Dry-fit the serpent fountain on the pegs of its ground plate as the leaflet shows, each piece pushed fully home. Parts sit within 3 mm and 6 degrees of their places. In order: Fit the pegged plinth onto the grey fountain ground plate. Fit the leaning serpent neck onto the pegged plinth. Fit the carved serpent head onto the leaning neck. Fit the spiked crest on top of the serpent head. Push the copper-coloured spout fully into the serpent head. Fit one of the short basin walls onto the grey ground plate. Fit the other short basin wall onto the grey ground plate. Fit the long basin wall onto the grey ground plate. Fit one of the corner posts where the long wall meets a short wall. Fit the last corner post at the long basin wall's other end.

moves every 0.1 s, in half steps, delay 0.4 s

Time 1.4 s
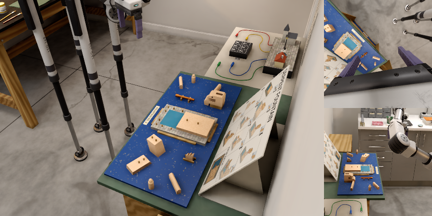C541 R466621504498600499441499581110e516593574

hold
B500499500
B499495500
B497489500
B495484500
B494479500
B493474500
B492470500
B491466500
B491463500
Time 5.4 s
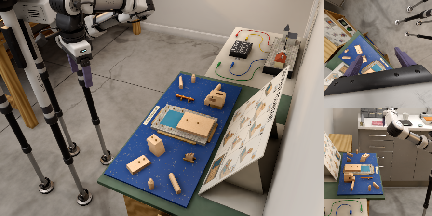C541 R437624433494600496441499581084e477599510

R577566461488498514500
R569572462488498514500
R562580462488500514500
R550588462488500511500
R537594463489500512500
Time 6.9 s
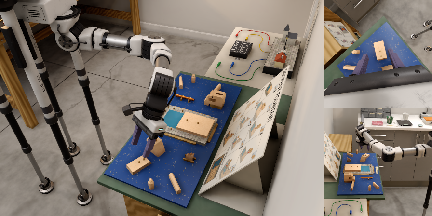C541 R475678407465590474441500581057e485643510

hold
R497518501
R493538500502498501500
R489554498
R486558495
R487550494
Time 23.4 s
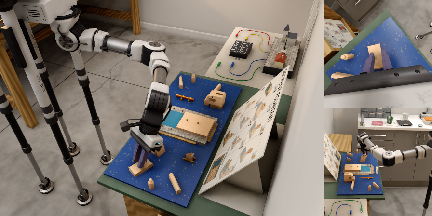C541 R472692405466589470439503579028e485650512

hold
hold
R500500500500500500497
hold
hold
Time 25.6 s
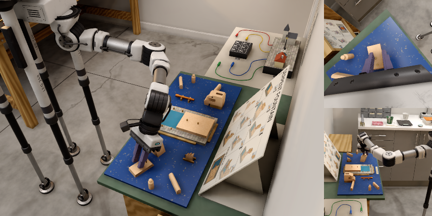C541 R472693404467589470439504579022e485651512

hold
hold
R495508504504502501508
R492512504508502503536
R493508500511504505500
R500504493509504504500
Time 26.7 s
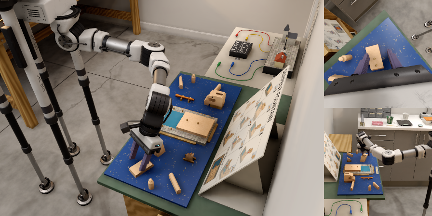C541 R471693404464590476441497580057e484649507

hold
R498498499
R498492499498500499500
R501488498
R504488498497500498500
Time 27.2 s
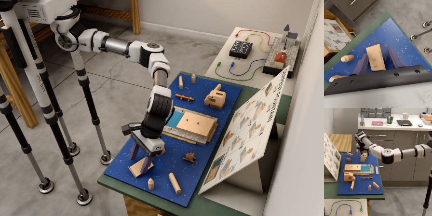C541 R472693403463590477441496580057e484649506

R507490497
R507492497497498498500
R504496498
hold
hold
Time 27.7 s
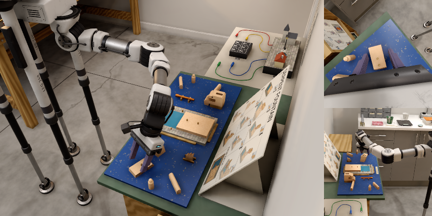C541 R472690403464590476441498580057e484648507

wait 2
R501514498500498500500
R501528498500494500500
R500528500
R500518500
R500508500
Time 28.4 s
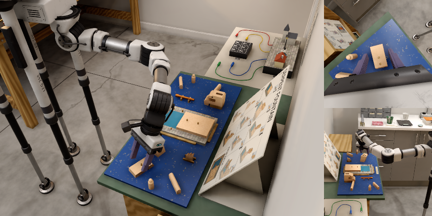C541 R473690402465590474440499580057e484648507

R500504500
hold
R500500500500500500484
hold
hold
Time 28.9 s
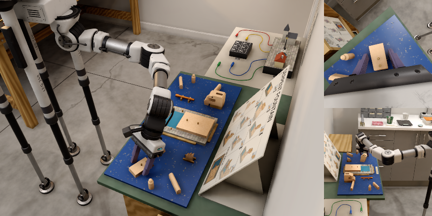C541 R473695402465590473438499578057e484650508

hold
hold
hold
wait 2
R500500500500500500497
R500500500500500500496
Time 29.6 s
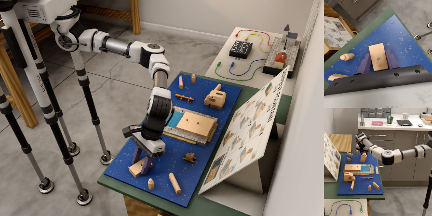C541 R473695402465590473438499578041e484650508

hold
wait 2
R500476500500492500500
R504450501500484500500
R513420509500466500500
R524408518500450500500
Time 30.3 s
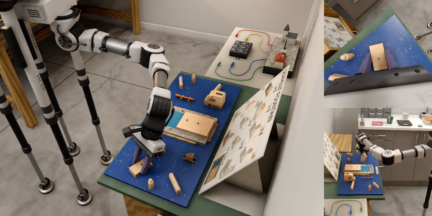C541 R473695402465590473438499578037e484650508

R536412529499440502500
R546428536499436502500
R553448546502436501500
R557462551500436500500
R559474555500436500500e503480563
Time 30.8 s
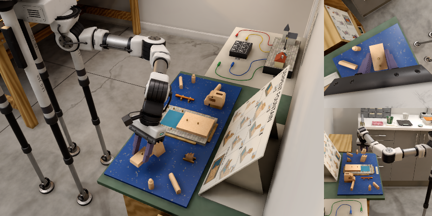C541 R476680404473590466421499562037e486642513

R561486556500436500500e501484556
R561496556502436501500
R563502557502436501500
R563508560500436500500
R562516562500434500500
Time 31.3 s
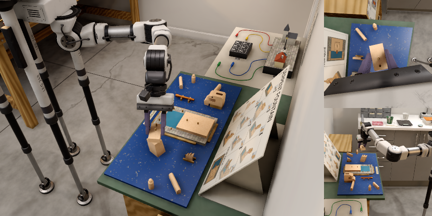C541 R490667416496590457400500508037e488633530

R563522564500434500500
R564532565500436500500
R566544567500438500500
R563554564502442501500
R545552548503456499500
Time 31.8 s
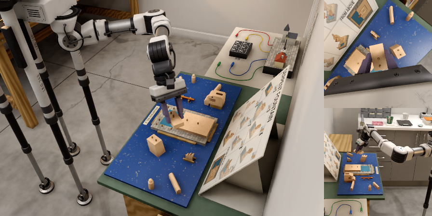C541 R507667431521590462413499450037e488629543

R526544530501472498500
R509532511500486500500
R502520504
R500508500
R500502500
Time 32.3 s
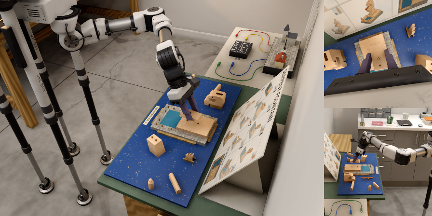C541 R523680448537590479452500412037e487631550

hold
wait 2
R501504503501498498500
R501510503
R501510503
R500508500
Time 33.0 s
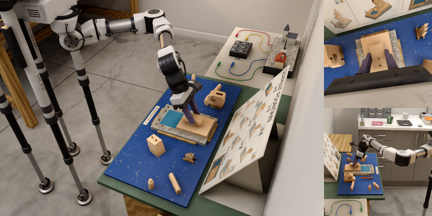C541 R524684449538591481455500411037e487632550

R500506500
R500508500
R500508500
R500510500
R500510500
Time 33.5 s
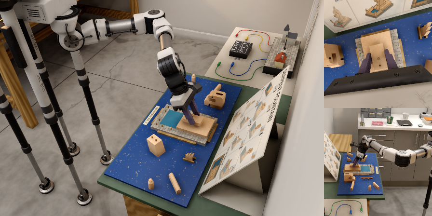C541 R524686449539590482456501410037e487633550

R500508500
R500504500
hold
hold
hold
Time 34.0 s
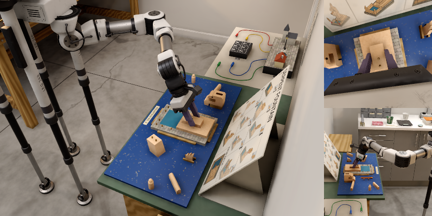C541 R524688450539590482456501410037e487634550

R500502500500500500515
hold
hold
hold
hold
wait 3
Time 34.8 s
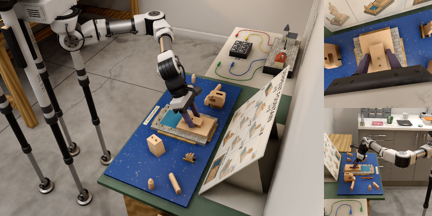C541 R524689450539590482456501410052e487634550

R496478502
R489456502500504500500
R481450497502526501500
R473460489504550505500
R471470483505562506500
R470478480507564507500
R470484480507564507500e502508494
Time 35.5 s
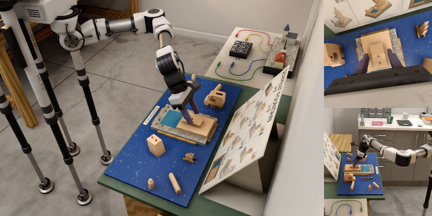C541 R522683450538590480453501412052e487632550

R471486478507562504500e503512488
R473490479507562504500
R474490482509564504500
R475494483509564501500
R475494483509564501500
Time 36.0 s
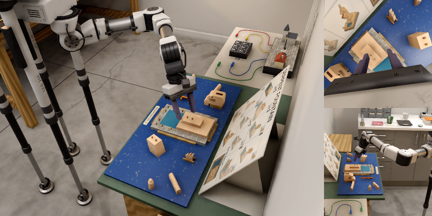C541 R514676445516594469411501455052e486631551

R477496484509564501500
R478496485507564500500
R478496485508562498500
R478496485509562497500
R478496485508564496500
